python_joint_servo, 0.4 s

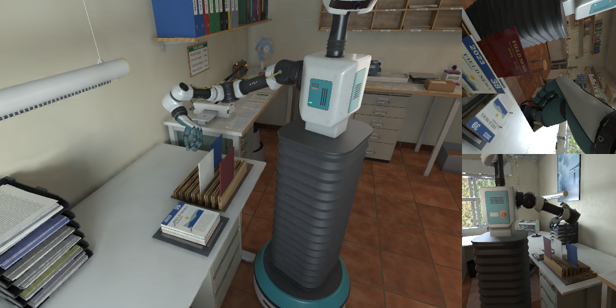R joints 14 65 97 115 -92 -119, 413 -379 336, 49 30 -82, -53 85 0, 14, tips 15 32 124, 21 61 125, 5 61 125, -13 62 122, -28 63 109. Torso joints 439. Base. Camera 959 420 864, -60 -62 -51, -70 71 -4
arm.servo_j([0.243, 1.140, 1.696, 2.001, -1.607, -2.069])
arm.gripper.move(0.014)
arm.move_thumb(0.015, 0.032, 0.124)
arm.move_index(0.021, 0.061, 0.125)
arm.move_middle(0.005, 0.061, 0.125)
arm.move_ring(-0.013, 0.062, 0.122)
arm.move_little(-0.028, 0.063, 0.109)
torso.move(0.439)
base.move(0.000, 0.000, 0.000)

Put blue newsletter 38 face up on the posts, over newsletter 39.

arm.servo_j([0.263, 1.116, 1.686, 1.980, -1.627, -2.061])
arm.move_little(-0.028, 0.063, 0.110)
base.move(-0.088, -0.003, -0.111)
